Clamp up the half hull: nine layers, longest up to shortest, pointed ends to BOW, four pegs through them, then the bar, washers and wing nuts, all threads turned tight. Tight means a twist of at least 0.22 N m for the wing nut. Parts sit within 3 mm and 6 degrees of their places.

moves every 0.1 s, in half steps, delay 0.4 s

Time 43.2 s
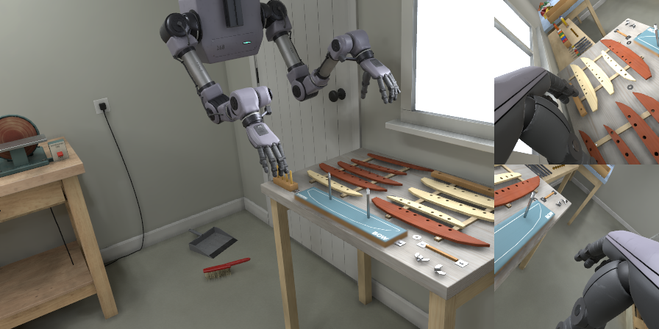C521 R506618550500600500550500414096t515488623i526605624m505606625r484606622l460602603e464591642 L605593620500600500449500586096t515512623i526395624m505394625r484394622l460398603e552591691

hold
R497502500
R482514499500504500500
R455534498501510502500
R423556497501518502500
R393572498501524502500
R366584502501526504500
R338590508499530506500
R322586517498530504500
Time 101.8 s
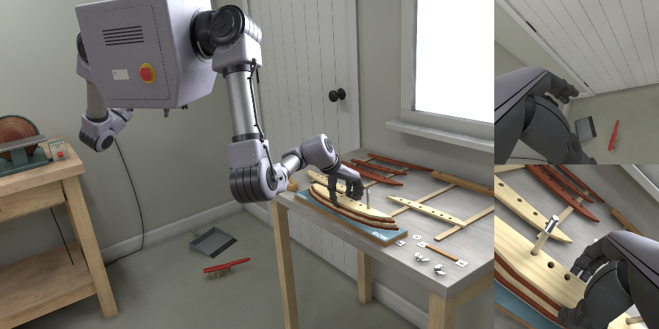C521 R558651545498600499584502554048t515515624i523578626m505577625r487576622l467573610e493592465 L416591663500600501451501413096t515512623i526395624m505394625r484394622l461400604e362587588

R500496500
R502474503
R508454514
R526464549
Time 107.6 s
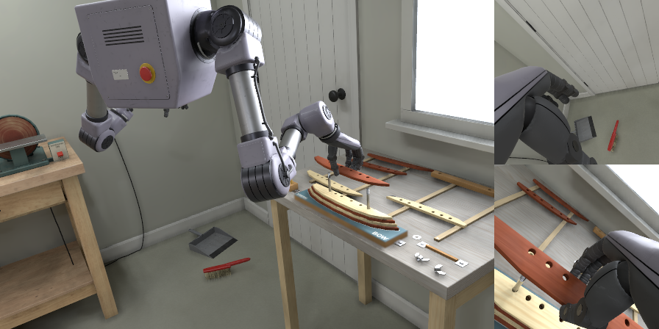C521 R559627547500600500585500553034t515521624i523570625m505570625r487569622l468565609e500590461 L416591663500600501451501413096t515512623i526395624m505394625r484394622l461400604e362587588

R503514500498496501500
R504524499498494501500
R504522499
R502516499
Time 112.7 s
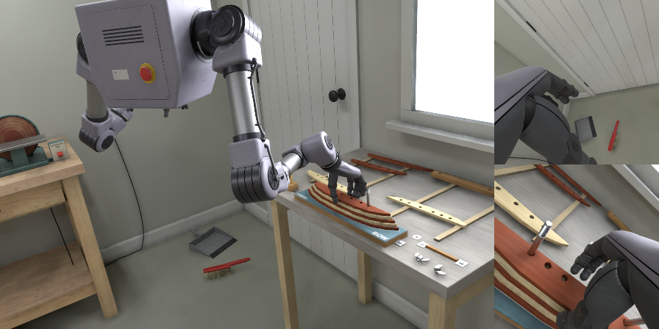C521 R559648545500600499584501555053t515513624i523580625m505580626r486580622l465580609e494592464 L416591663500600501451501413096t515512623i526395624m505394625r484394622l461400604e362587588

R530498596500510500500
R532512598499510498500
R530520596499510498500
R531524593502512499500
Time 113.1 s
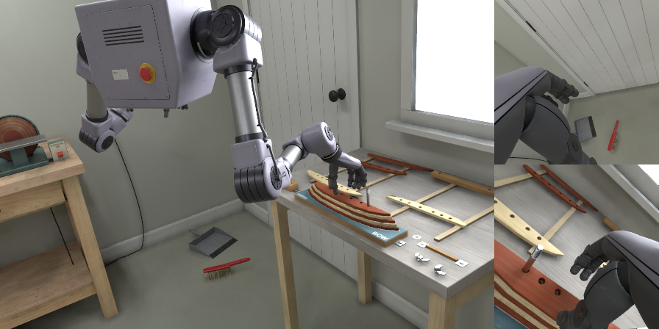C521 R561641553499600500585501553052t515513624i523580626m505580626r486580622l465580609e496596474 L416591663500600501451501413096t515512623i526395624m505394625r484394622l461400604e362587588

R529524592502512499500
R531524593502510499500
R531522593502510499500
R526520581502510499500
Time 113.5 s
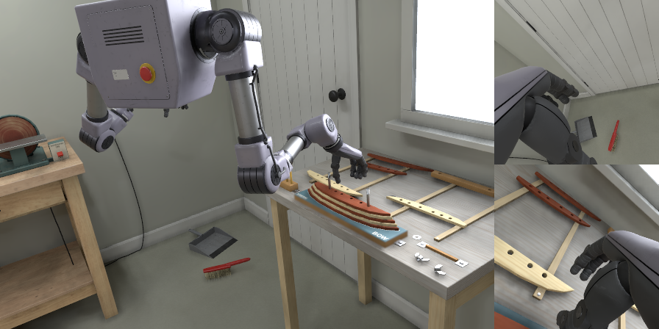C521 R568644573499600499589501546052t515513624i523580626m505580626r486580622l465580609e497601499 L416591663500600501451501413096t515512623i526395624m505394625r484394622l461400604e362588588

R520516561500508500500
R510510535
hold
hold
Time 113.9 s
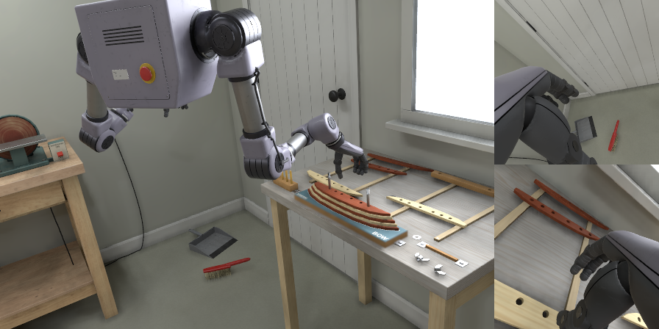C521 R574649592500600500592500539052t515513624i523580626m505580626r486580622l465580609e502598520 L416591663500600501451501413096t515512623i526395624m505394625r484394622l461400604e362588588

hold
hold
R501500502 B498500502
B489498513
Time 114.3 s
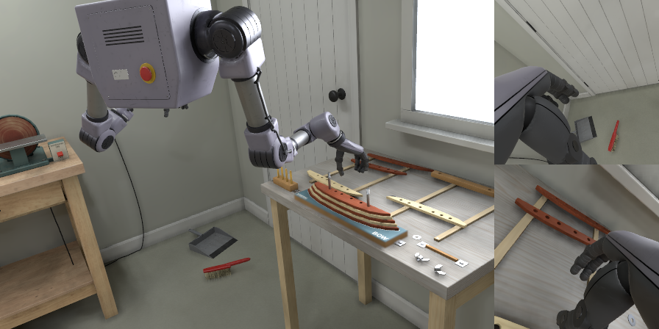C521 R576650599500600500593500536052t515513624i523580626m505580626r486580622l465580609e504597525 L416591663500600501451501413096t515512623i526395624m505394625r484394622l461400604e362587588

B474496530
B461493545
B456493550
B462494543
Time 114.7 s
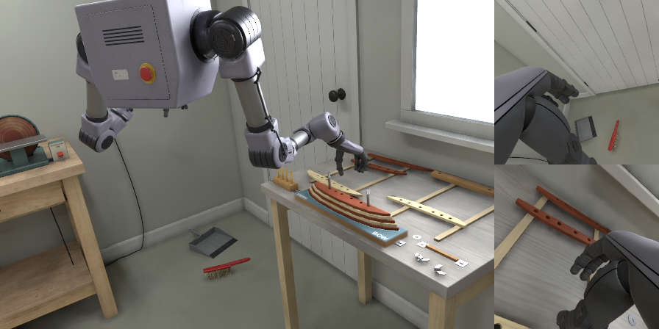C521 R575650600500600500593500538052t515513624i523580626m505580626r486580622l465580609e503597524 L414591662500600501452501412096t515512623i526395624m505394625r484394622l461400604e361587586

B478497525
R505496506502500499500
hold
hold
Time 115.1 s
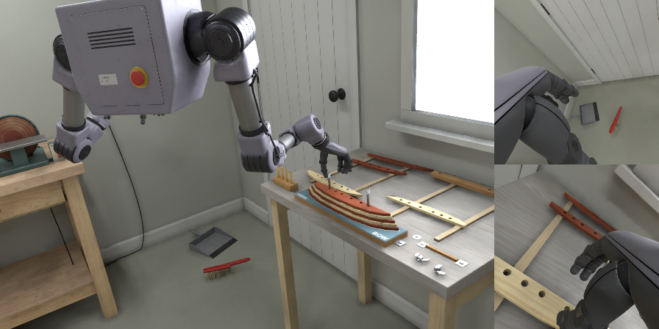C521 R557651599500600500587501549052t515513624i523580626m505580626r486580622l465580609e497597517 L391591641500600501463501407096t515512623i526395624m505394625r484394622l461400604e347587560

hold
hold
hold
R500516500
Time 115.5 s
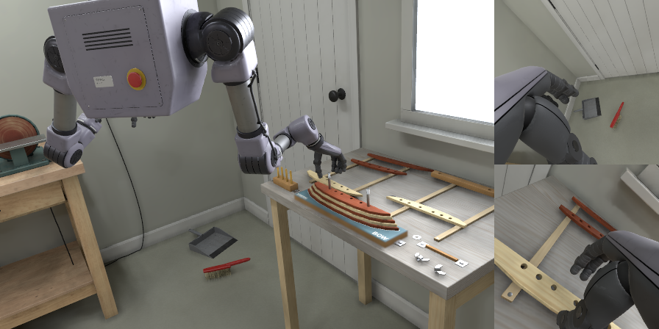C521 R556650601500600500586500550052t515513624i523580626m505580626r486580622l465580609e496597516 L389591640500600501465501406096t515512623i526395624m505394625r484394622l461400604e346587557

R497530500
R497536500
R498532501
R500528500
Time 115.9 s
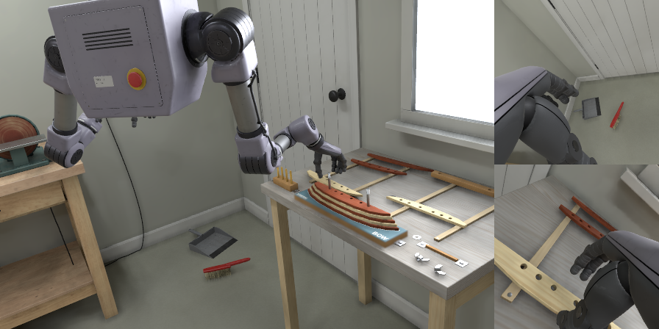C521 R556652600500600500586500551052t515513624i523580626m505580626r486580622l465580609e497597516 L389591639500600501465501406096t515512623i526395624m505394625r484394622l461400604e346587557

R500520500
R500512500500502500500
R500504500
hold
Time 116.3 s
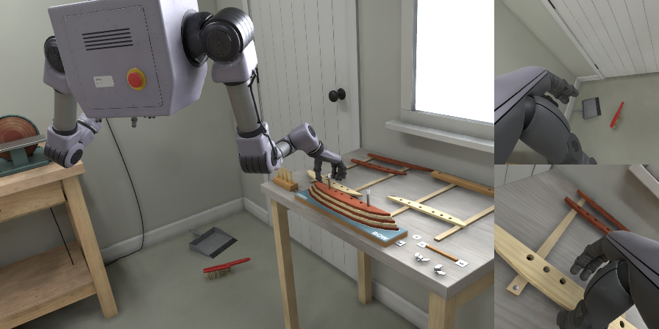C521 R556658600500600500586500551052t515513624i523580626m505580626r486580622l465580609e497597517 L389591639500600501465501406096t515512623i526395624m505394625r484394622l461400604e346587557

hold
Rt500504500i500496500m500496500r500496500l501496500
Rt500505500i500495500m500495500r500495500l501494500
Rt500505500i499495500m500495500r500495500l501494500
Rt500504500i499494500m500495500r501494500l501494500
Rt500504500i499494500m500495500r501494500l501495500
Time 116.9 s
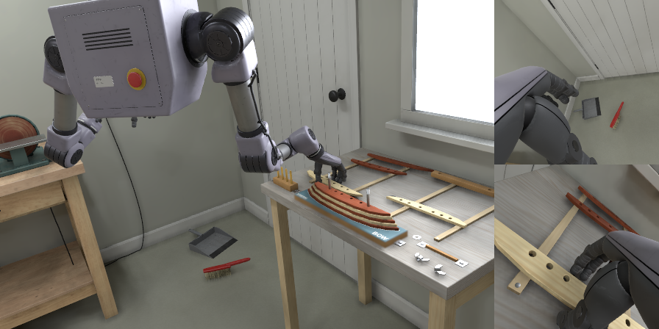C521 R556660601500600500587500550052t515513624i523580626m505580626r486580622l465580609e497597517 L389591639500600501465501406096t515512623i526395624m505394625r484394622l461400604e346587557

Rt500504500i499493500m500495500r501494500l501495500
Rt500504500i499493500m500494500r501494500l501495500
Rt500499500i500498500m500495500r501494500l501495500
Rm500494500r500499499l501496500
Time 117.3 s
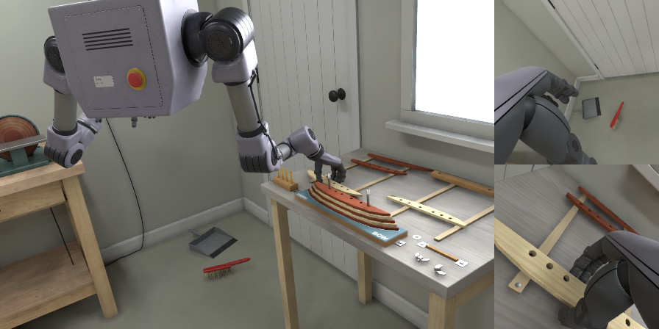C521 R556660600500600500587500550039t515519624i523573626m505574626r487573622l467572609e497597517 L389591639500600501465501406096t515512623i526395624m505394625r484394622l461400604e346587557

Rt501512498i499492498m500498499r500498499l501495500
Rt502531492i499483495m500495498r500497499
Rt504545482i498476491m500491495r500495499
R502486499t505547480i498474490m500489495r500494498
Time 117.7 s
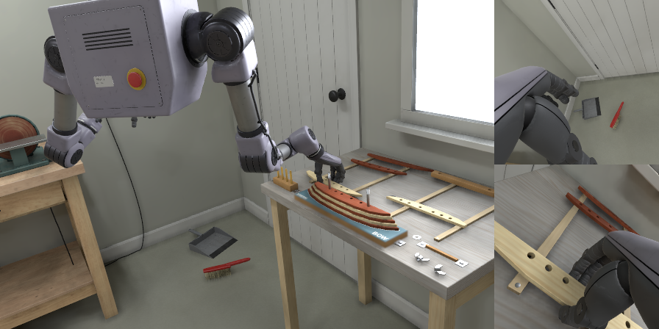C521 R556660601500600500587500550035t515518625i522569626m505568626r487567622l468566609e497597517 L389591639500600501465501406096t515512623i526395624m505394625r484394622l461400604e346587557

R500460497i498472490m500487495r501493498
R501436482i498472489l500499500
R502424455500498500500
R504420428
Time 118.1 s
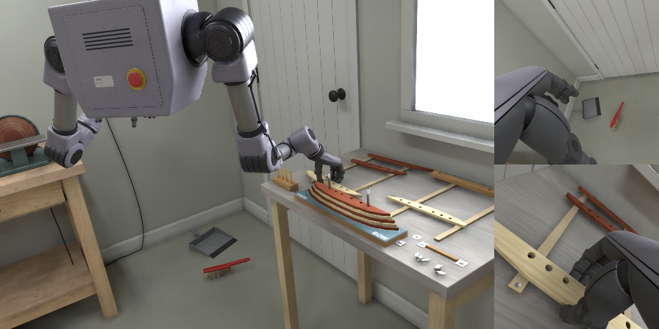C521 R556660600500600500587500550031t514522624i522568626m505568625r487567622l469562609e497597517 L389591639500600501465501406096t515512623i526395624m505394625r484394622l461400604e346587557

R504424418500496500500
R504426412
R503432408498498501500
R504444402498498501500
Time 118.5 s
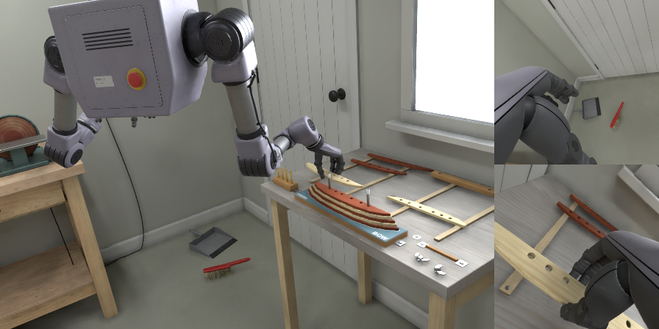C521 R556646594500600500586499550031t514522624i522567626m505568625r487567622l469561609e496599508 L389591639500600501465501406096t515512623i526395624m505394625r484394622l461400604e346587557

R506460398
R505472391498498501500t507546479
R506484388498496501500
R505494404
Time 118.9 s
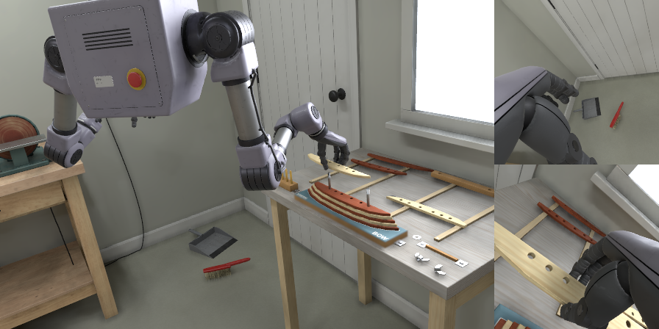C521 R557632576500600501586499552031t514522624i522567626m505568625r487567622l469561609e500600489 L389591639500600501465501406096t515512623i526395624m505394625r484394622l461400604e346587557

R502506429
R500510462
R499506483
hold
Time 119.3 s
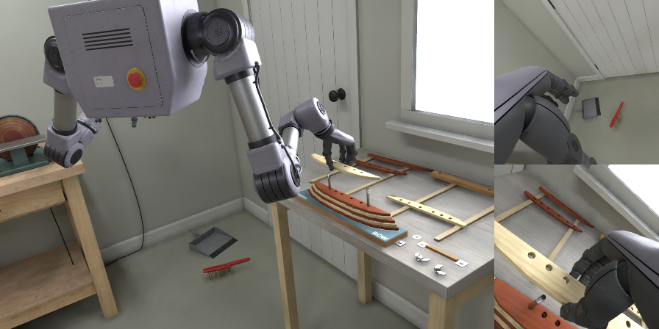C521 R558626553500600500584500554031t514522624i522568626m505568625r487567622l469561609e512592460 L389591639500600501465501406096t515512623i526395624m505394625r484394622l461400604e346587557

hold
hold
R504514502498500501500
R505524503500498503500
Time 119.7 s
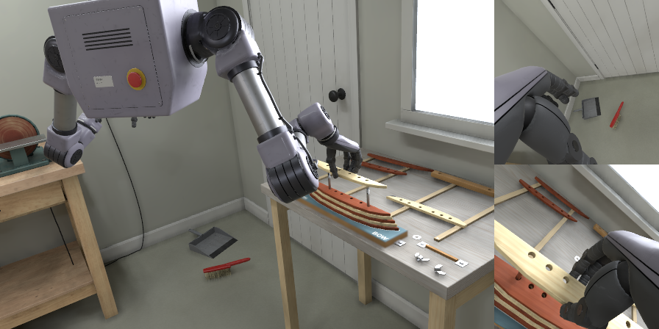C521 R558628546500600500584500554031t515522624i522568626m505568625r487567622l469561609e515587453 L388591639500600501465501406096t515512623i526395624m505394625r484394622l461400604e346587557

R504522505500498503500
R501516502
R500512500
R500512500
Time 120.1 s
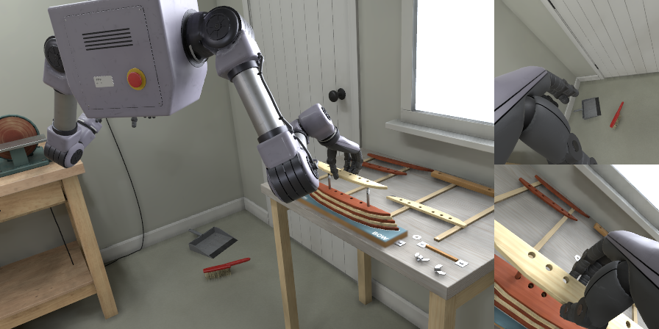C521 R559630546499600500584501554031t515522624i522568626m505568625r487567622l469561609e515588454 L389591639500600501465501406096t515512623i526395624m505394625r484394622l461400604e346587557

hold
R500502500
hold
hold
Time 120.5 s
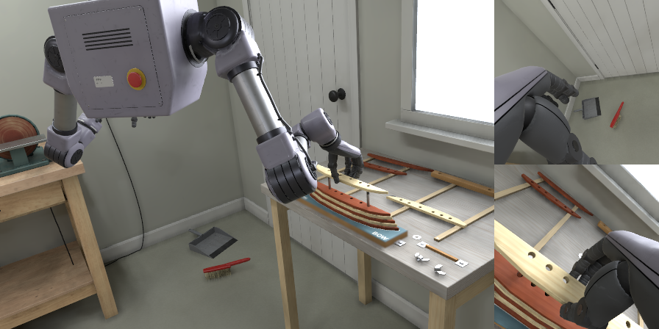C521 R559633546498600499584502555031t515522624i522568626m505568625r487567622l469561609e514588455 L389591639500600501465501406096t515512623i526395624m505394625r484394622l461400604e346587557

R504506502497500505500
R505512503494500512500
R505514503495500509500
R505514503497500505500
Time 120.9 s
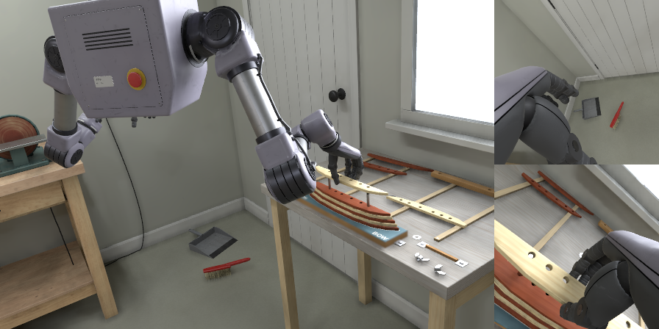C521 R559633546498600500584502554031t515522624i522568626m505568625r487567622l469561609e513588455 L389591639500600501465501406096t515512623i526395624m505394625r484394622l461400604e346587557

R502516503
R501518502502500496500
R499530498505500491500
R496540498507500489500
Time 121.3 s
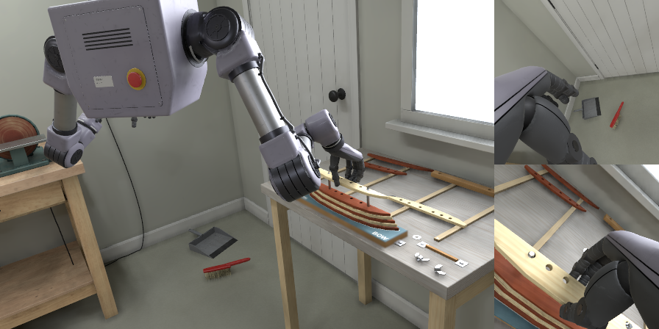C521 R559636546492600496584509554031t515522624i522567626m505567625r487567622l469561609e516589457 L388591639500600501465501406096t515512623i526395624m505394625r484394622l461400604e346587557

R499540498504500492500
R499532498502500496500
R500518500
hold
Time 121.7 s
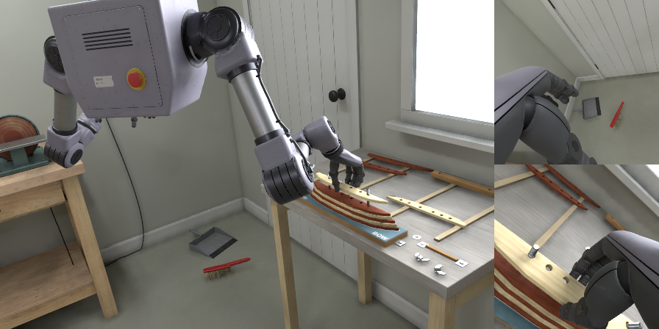C521 R559642546496600499584504554031t515522624i522567626m505567625r487566622l469561609e510590457 L389591639500600501465501406096t515512623i526395624m505394625r484394622l461400604e346587557

hold
Rt505536488i498479493m500491497r500494498
Rt501513497i499493498m500497499r500498499
Rt500499500i500501500m500501500r500501500
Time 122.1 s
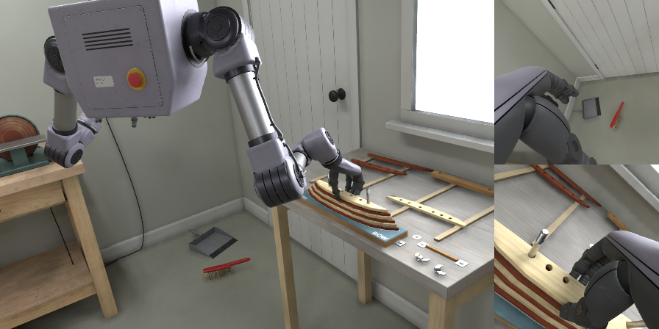C521 R559646546498600500584502554031t515522624i522567626m505567625r487566622l469561609e507591457 L389591639500600501465501406096t515512623i526395624m505394625r484394622l461400604e346587557

Rl500501500
Rm500501500r500501500l500502500
Rt500500499i500501500r500501500
Rt500498500i500503500m500503500r500503500l499504500
Rt500496500i501506500m500506500r499506500l498508500
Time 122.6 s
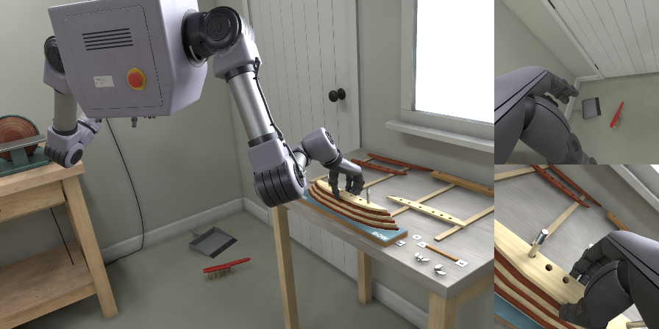C521 R559646546498600500584502554034t515519625i522569626m505568626r487567622l469561609e507591457 L389591639500600501465501406096t515512623i526395624m505394625r484394622l461400604e346587557

Rt500494500i501508500m500509500r499509500l498511501
Rt500494500i501509500m500510500r499510500l497514500
Rt500494500i501509500m500510500r499510500l498511500
Ri501506499l498509500
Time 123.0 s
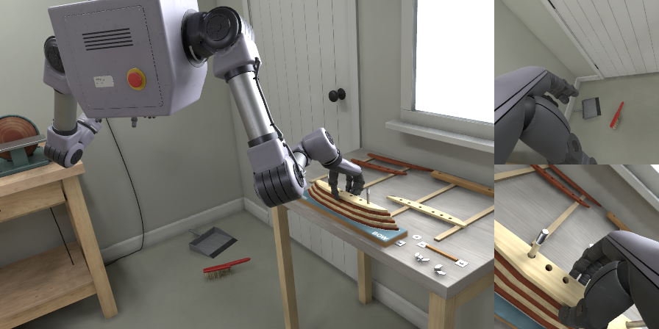C521 R559646546498600500584502554038t515518624i523571626m505571626r487570622l468564609e507591457 L389591639500600501465501406096t515512623i526395624m505394625r484394622l461400604e346587557

Rt500498500i500503499m500502499
Rr500501500
R500496500m500499500
R500474503t500501500
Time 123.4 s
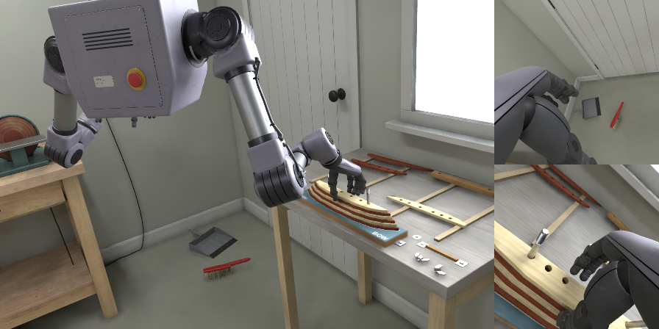C521 R559646546498600500584502554057t515511624i524582626m505583626r486582622l465580610e507591457 L389591639500600501465501406096t515512623i526395624m505394625r484394622l461400604e346587557

R503452513
R512450547502496496500
R521462581504494489500
R524478601506492488500
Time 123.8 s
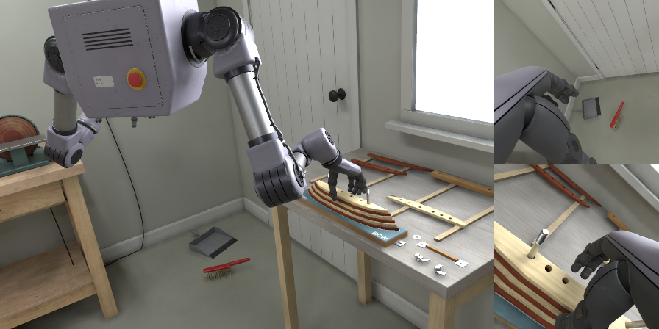C521 R559646546498600500584502554059t515509624i524584625m505583625r486584622l464583610e508591457 L388591639500600501465501406096t515512623i526395624m505394625r484394622l461400604e346587557

R526488607506490488500
R527506604506490488500
R525522605506492488500
R523538599506492488500
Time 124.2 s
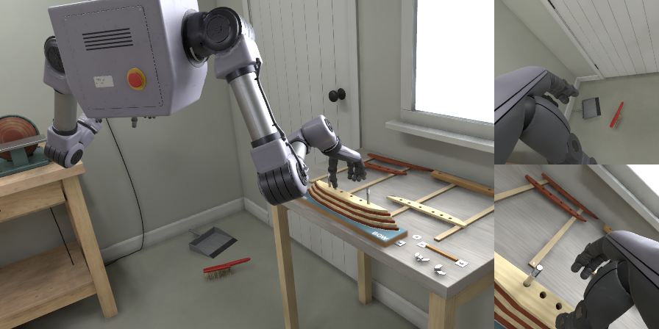C521 R562637558503600502582497557058t515510624i524584625m505583625r486584622l464583610e508596470 L389591639500600501465501406096t515512623i526395624m505394625r484394622l461400604e346587557

R523544597506492488500
R518542578505492491500
R512530554505494493500
R508518527
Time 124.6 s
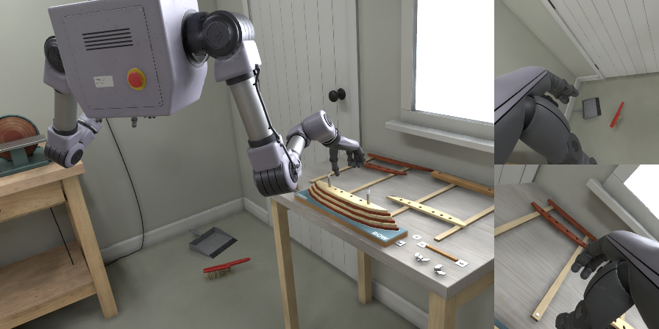C521 R568639580510599506578488562058t515510624i524584625m505583625r486584622l464583610e505599492 L388591639500600501465501406096t515512623i526395624m505394625r484394622l461400604e346588557

R503506508
hold
hold
B501500500
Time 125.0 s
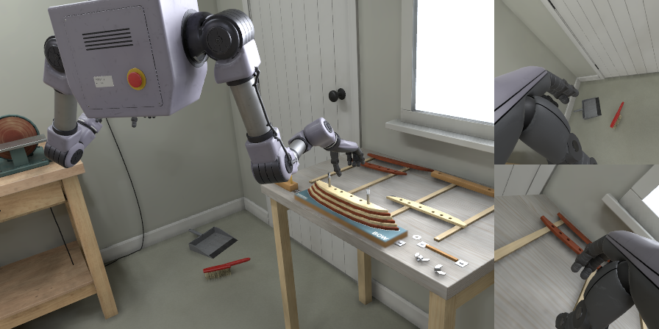C521 R571646595516598509574482565058t515510624i524584625m505583625r486584622l464583610e505598504 L389591639500600501465501406096t515512623i526395624m505394625r484394622l461400604e346587557

B506495500
B516487500
B528478500
B538471500
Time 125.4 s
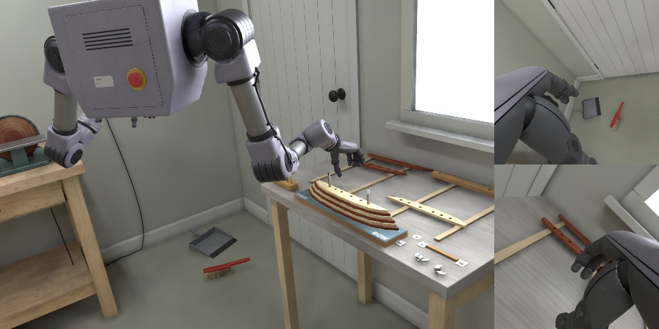C521 R571646595516598510574482565058t515510624i524584625m505583625r486584622l464583610e505598504 L389591639500600501465501406096t515512623i526395624m505394625r484394622l461400604e346587557

B546465500
B549462501
B549462501
B545465500
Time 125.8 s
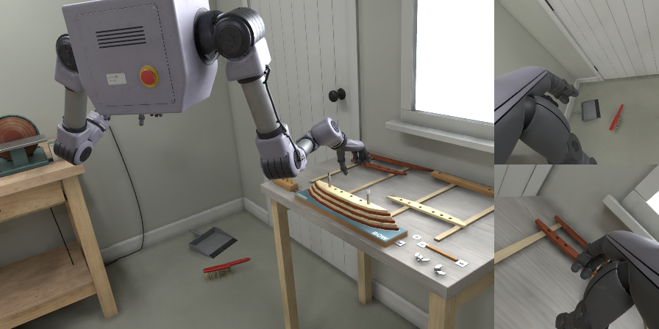C521 R582647602516598510574482565058t515510624i524584625m505583625r486584622l464583610e516598511 L399591646500600501465501406096t515512623i526395624m505394625r484394622l461400604e357587564

B540470500
B531476500
B519485500
B507494500
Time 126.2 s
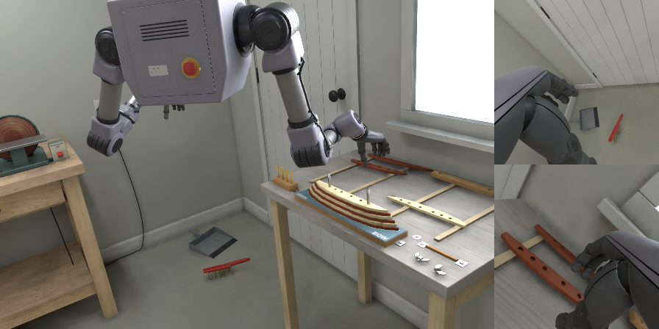C521 R604646616516598510574482565058t515510624i524584625m505583625r486584622l464583610e538598524 L421591660500600501465501406096t515512623i526395624m505394625r484394622l461400604e379587577

hold
hold
hold
hold
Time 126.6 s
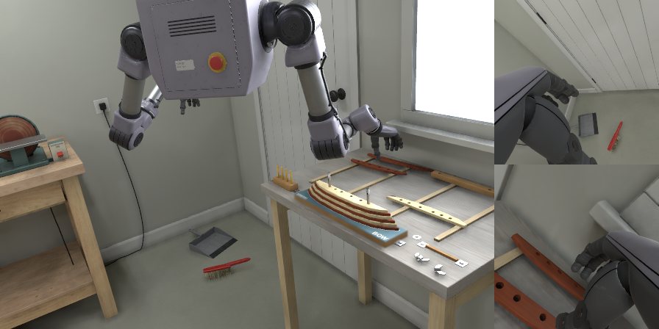C521 R614646622516598510574482565058t515510624i524584625m505583625r486584622l464583610e547598531 L431591666500600501465501406096t515512623i526395624m505394625r484394622l461400604e389587584

hold
R500504500
R507516505
R514532512
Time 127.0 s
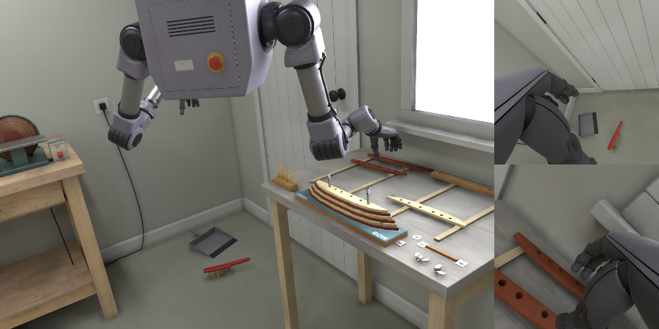C521 R613646622516598510574482565058t515510624i524584625m505583625r486584622l464583610e547598530 L430591666500600501465501406096t515512623i526395624m505394625r484394622l461400604e388587583

R526536520
R536532523
R537526521
R532522518
